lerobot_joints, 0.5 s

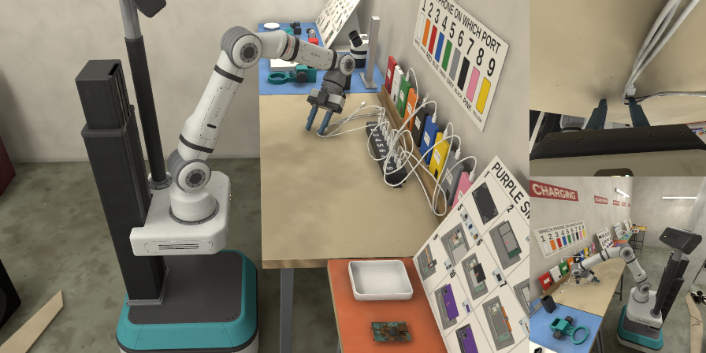R joints -26 24 91 -18 103 -26, 461 124 17, -40 -53 -75, 81 -59 -2, 37. Torso joints 236. Base. Camera 280 -1175 772, 1 81 -59, 100 -2 -1
{"j1.pos": -26.2, "j2.pos": 23.8, "j3.pos": 91.2, "j4.pos": -17.7, "j5.pos": 102.8, "j6.pos": -25.9, "grip.pos": 34, "t1.pos": 235.8, "forward.pos": 0.0, "left.pos": 0.0, "turn_left.pos": 0.0}

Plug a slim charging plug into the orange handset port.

{"j1.pos": -27.2, "j2.pos": 22.5, "j3.pos": 93.2, "j4.pos": -17.1, "j5.pos": 102.5, "j6.pos": -24.8, "grip.pos": 34, "t1.pos": 235.8, "forward.pos": 0.0, "left.pos": 0.0, "turn_left.pos": 0.0}
